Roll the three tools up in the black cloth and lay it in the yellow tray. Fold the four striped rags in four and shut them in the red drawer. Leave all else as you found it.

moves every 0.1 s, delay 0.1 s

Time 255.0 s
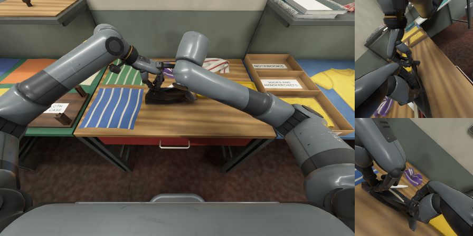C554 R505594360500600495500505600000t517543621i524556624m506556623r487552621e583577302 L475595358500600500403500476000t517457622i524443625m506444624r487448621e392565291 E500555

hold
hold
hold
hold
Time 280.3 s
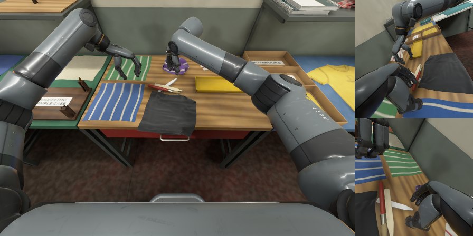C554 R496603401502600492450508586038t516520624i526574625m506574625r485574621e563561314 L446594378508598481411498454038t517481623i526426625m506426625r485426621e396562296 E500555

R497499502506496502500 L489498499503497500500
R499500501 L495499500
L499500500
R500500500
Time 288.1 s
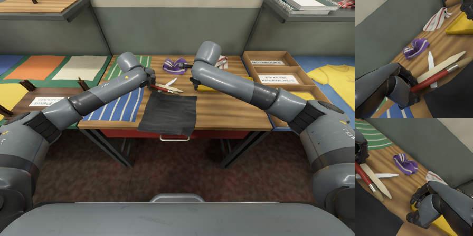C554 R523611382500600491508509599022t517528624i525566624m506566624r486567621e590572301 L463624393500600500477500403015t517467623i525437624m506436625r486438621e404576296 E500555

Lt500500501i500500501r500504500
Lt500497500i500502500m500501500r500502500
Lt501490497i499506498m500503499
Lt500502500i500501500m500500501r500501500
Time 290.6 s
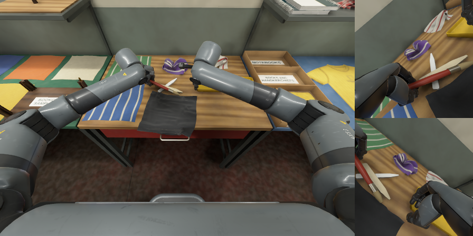C554 R523611382500600491508509599022t517528624i525566624m506566624r486567621e590572301 L462620392500600500478500403000t517457621i524443624m506441624r487445621e403575296 E500555

L500493500t500497500i499506500m500505500
L500495500t500498500i500504500m500505500r500501500
Lt500495498i500503498m500500499r500502500
Lt501490496i500505497m500500498
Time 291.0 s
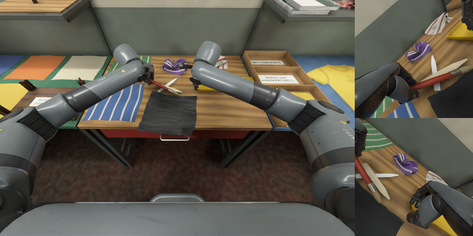C554 R523611382500600491508509599022t517528624i525566624m506566624r486567621e590572301 L463616393500600500477500403000t516461624i524444626m506446625r487448621e402573297 E500555

Lt502485494i499507496m500501498
Lt502489496
Lt502491497i499507498
Lt502492498
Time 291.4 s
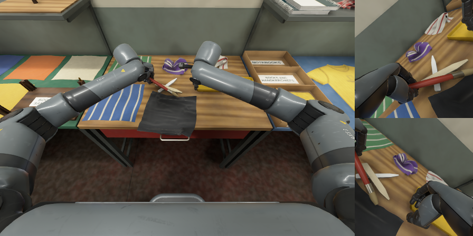C554 R523611382500600491508509599022t517528624i525566624m506566624r486567621e590572301 L463616393500600500477500403000t516455622i524446624m506446623r487450621e402573297 E500555

hold
Lt502492497
Lt502491497i499508497r500501500
hold
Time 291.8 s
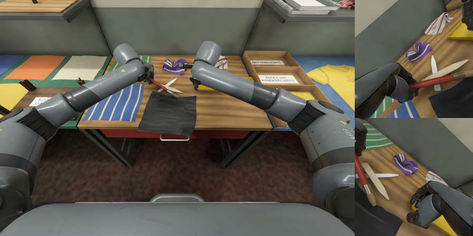C554 R523611382500600491508509599022t517528624i525566624m506566624r486567621e590572301 L463616393500600500478500403000t516456623i524446625m506446623r487450621e402573297 E500555

hold
hold
hold
hold
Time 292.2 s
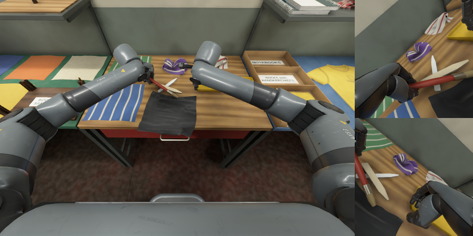C554 R523611382500600491508509599022t517528624i525566624m506566624r486567621e590572301 L463616393500600500477500403000t516456623i524446625m506446623r487451621e402573297 E500555

L499501500
L498503500
L497506501
L497508501
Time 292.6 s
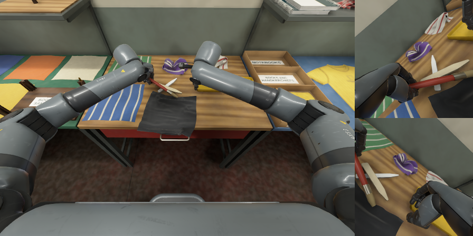C554 R523611382500600491508509599022t517528624i525566624m506566624r486567621e590572301 L462617393500600500477500403000t516456623i524446625m506446623r487451621e402574296 E500555

L498509501i499509497
L498509502
L498510502m500502500
L498510501
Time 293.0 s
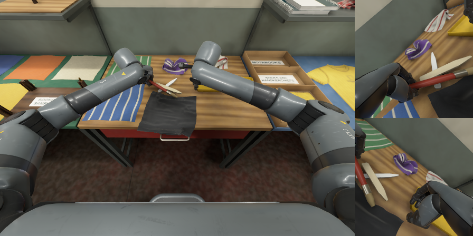C554 R523611382500600491508509599022t517528624i525566624m506566624r486567621e590572301 L461621393500600500478500403000t516456623i524446625m506446623r487451621e403575296 E500555

L498509501
L498508501t502493497i499507497
L499505500t501498499i500502499m500500499
Lt500501500i500499500m500499500r500499500
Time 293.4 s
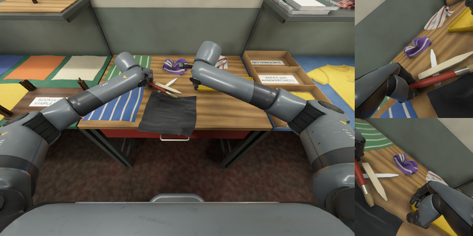C554 R523611382500600491508509599022t517528624i525566624m506566624r486567621e590572301 L460625394500600500477500403000t516456623i524446625m506447624r487451621e403576296 E500555

Lt500501500i500498500m500498500r500498500
Lt500502500i500498500m500497500r500497500
Lt500502500i500498500m500498500
Lt500503500i500497500r500497500
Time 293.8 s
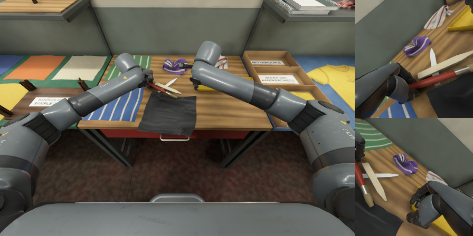C554 R523611382500600491508509599022t517528624i525566624m506566624r486567621e590572301 L460625394500600500477500403000t516458623i524444625m506445624r487449621e403577295 E500555

Lm500499500r500497500
Lt500502500i500498500
hold
Lt500504500i500498500m500498500r500495500
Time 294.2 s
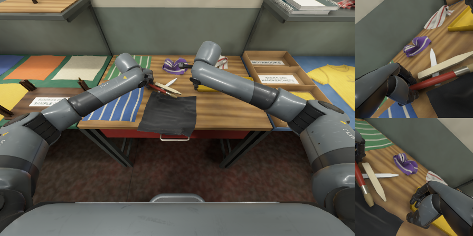C554 R523611382500600491508509599022t517528624i525566624m506566624r486567621e590572301 L460625394500600500477500403002t516461623i525441625m506443624r487446621e403577295 E500555

Lt501505501m500497501r499494500
Li500499500
hold
Lt500503500i500499500m500498500r500498500
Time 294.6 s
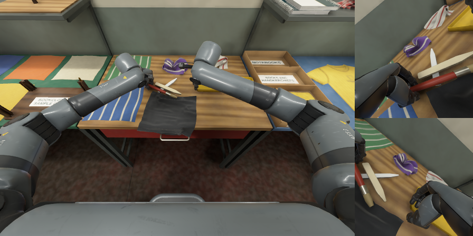C554 R523611382500600491508509599022t517528624i525566624m506566624r486567621e590572301 L460625394500600500477500403009t517465624i525439625m506440624r486440621e403577295 E500555

hold
Li500499500
L500500500
Lt500502500i500498500m500498500r500498500
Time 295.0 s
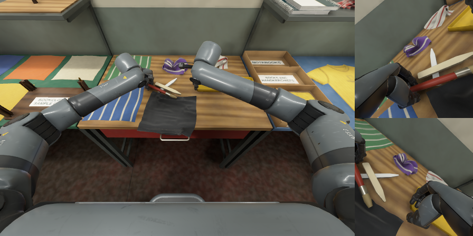C554 R523611382500600491508509599022t517528624i525566624m506566624r486567621e590572301 L460625394500600500477500403013t516468624i525438625m506439624r486438621e403577295 E500555

hold
Lt500503500i500497500m500497500r500497500
hold
Lm500498500
Li500499500
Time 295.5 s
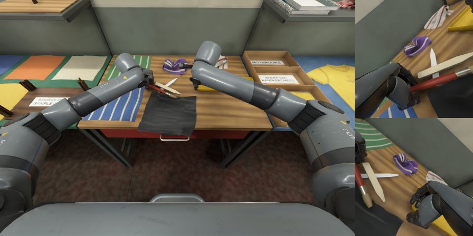C554 R523611382500600491508509599022t517528624i525566624m506566624r486567621e590572301 L460625394500600500477500403020t516471624i525435625m506435624r486435621e403577295 E500555

Lt500502500i500498500m500498500r500498500
hold
Lt500503500i500498500m500498500r500497500
Li500498500m500498500
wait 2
Lt501501500i500499500m500499500r500499500
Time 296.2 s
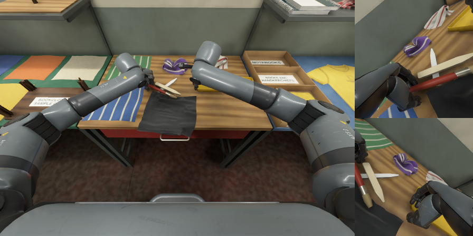C554 R523611382500600491508509599022t517528624i525566624m506566624r486567621e590572301 L460625394500600500477500403026t516474623i525432625m506432624r485431621e403577295 E500555

hold
Lt500501500
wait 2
L500498500
L499495501t500501500i500499500m500499500r500499500
L499491501
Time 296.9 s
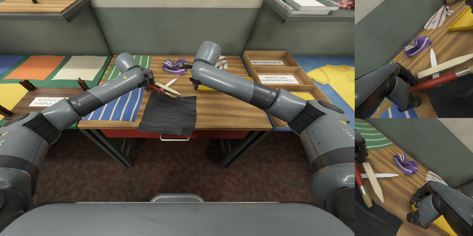C554 R523611382500600491508509599022t517528624i525566624m506566624r486567621e590572301 L460625394500600500477500403028t517475623i526431625m506431624r485430621e403577295 E500555

L498488500t500501500i500499500m500499500
L496485499t500501500e494491500
L494483499t500502500i500499500m500499500r500499500
L488482496500502499500
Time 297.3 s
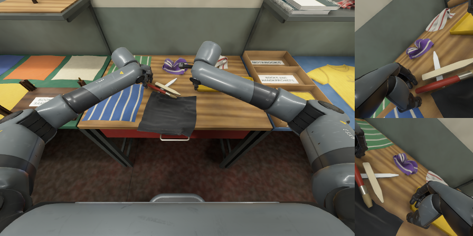C554 R523611382500600491508509599022t517528624i525566624m506566624r486567621e590572301 L459619394500600500477500403030t517476623i526430625m506430624r485430621e402574296 E500555

L482481493499504498500i500499500m500499500r500499500
L475480490499505496500i500499500m500499500r500499500
L471480488499506496500t500501500i500499500m500499500r500499500
L469482487498507496500
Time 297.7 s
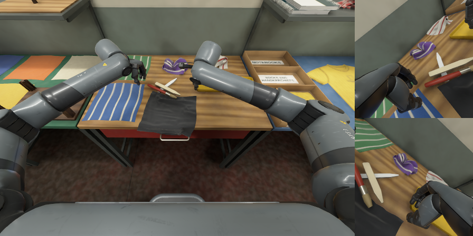C554 R523611382500600491508509599022t517528624i525566624m506566624r486567621e590572301 L450611391504600499472500404033t517478623i526429625m506428624r485428621e395570292 E500555

L472483488498507496500
L478487491498505497500
L485492494499503498500
L492496497
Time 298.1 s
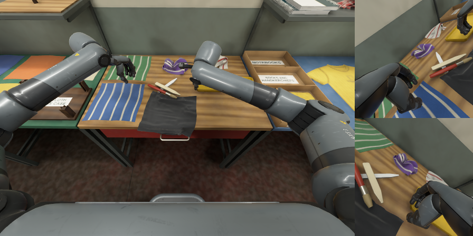C554 R523611382500600491508509599022t517528624i525566624m506566624r486567621e590572301 L439604386509600497463500407034t516478623i526428625m506428624r485428621e387565285 E500555

hold
hold
hold
hold
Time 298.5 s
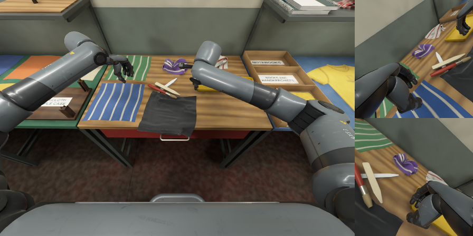C554 R523611382500600491508509599022t517528624i525566624m506566624r486567621e590572301 L438604386509599496463500407034t516478623i526428625m506428624r485428621e386564284 E500555

hold
hold
hold
hold
hold
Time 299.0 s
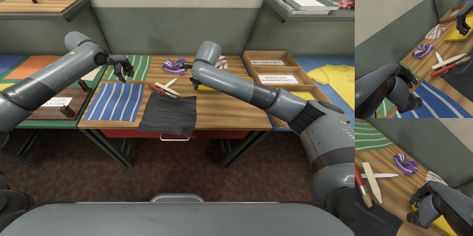C554 R523611382500600491508509599022t517528624i525566624m506566624r486567621e590572301 L438604386509599496463500407034t516478623i526428625m506428624r485428621e386564284 E500555

L500500499
hold
hold
hold
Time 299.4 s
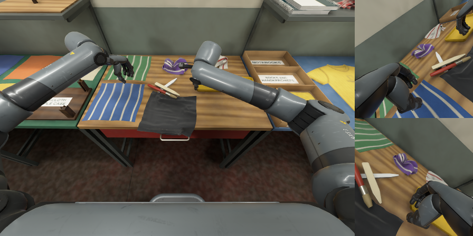C554 R523611382500600491508509599022t517528624i525566624m506566624r486567621e590572301 L438604385509599496463500407034t516478623i526428625m506428624r485428621e386564284 E500555

hold
hold
hold
hold
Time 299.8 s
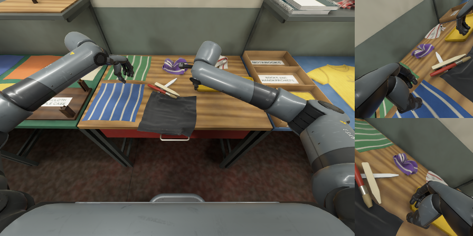C554 R523611382500600491508509599022t517528624i525566624m506566624r486567621e590572301 L438604385509599496463500407034t516478623i526428625m506428624r485428621e386564284 E500555

hold
hold
hold
hold
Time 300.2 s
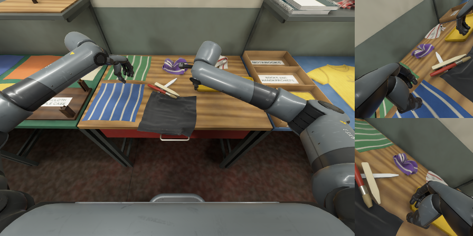C554 R523611382500600491508509599022t517528624i525566624m506566624r486567621e590572301 L438604385509599496463500407034t516478623i526428625m506428624r485428621e386564284 E500555

hold
hold
hold
hold
hold
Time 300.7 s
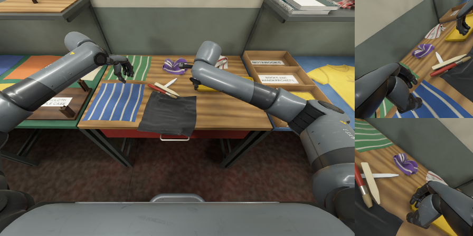C554 R523611382500600491508509599022t517528624i525566624m506566624r486567621e590572301 L438604385509599496463500407034t516478623i526428625m506428624r485428621e386564284 E500555

hold
hold
hold
hold
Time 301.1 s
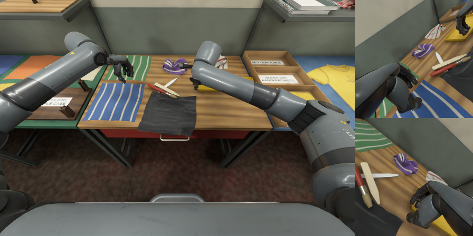C554 R523611382500600491508509599022t517528624i525566624m506566624r486567621e590572301 L438604385509599496463500407034t516478623i526428625m506428624r485428621e386564284 E500555

hold
hold
hold
hold
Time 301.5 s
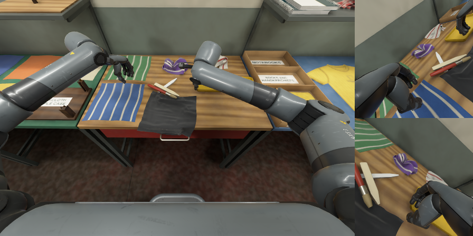C554 R523611382500600491508509599022t517528624i525566624m506566624r486567621e590572301 L438604385509599496463500407034t516478623i526428625m506428624r485428621e386564284 E500555

hold
hold
hold
hold
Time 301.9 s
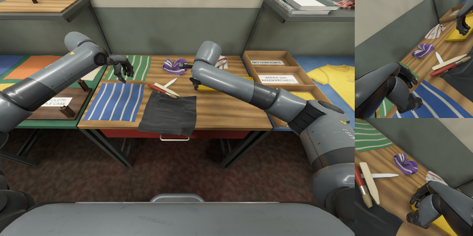C554 R523611382500600491508509599022t517528624i525566624m506566624r486567621e590572301 L438604385509599496463500407034t516478623i526428625m506428624r485428621e386564284 E500555

hold
hold
hold
hold
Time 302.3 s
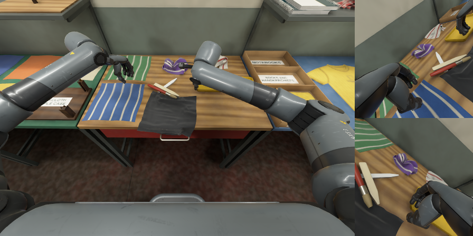C554 R523611382500600491508509599022t517528624i525566624m506566624r486567621e590572301 L438604385509599496463500407034t516478623i526428625m506428624r485428621e386564284 E500555

hold
hold
hold
hold
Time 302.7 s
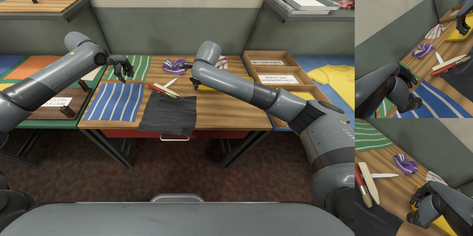C554 R523611382500600491508509599022t517528624i525566624m506566624r486567621e590572301 L438604385509599496463500407034t516478623i526428625m506428624r485428621e386564284 E500555

hold
hold
hold
hold
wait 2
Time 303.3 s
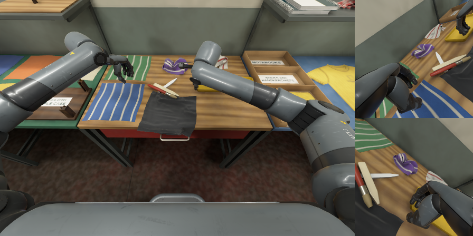C554 R523611382500600491508509599022t517528624i525566624m506566624r486567621e590572301 L438604385509599496463500407034t516478623i526428625m506428624r485428621e386564284 E500555

hold
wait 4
Lt500503501i500496501m500503499
Lt500513502i501485502m500516489r501509497
Lt500524501i502475501m500524473r502526480
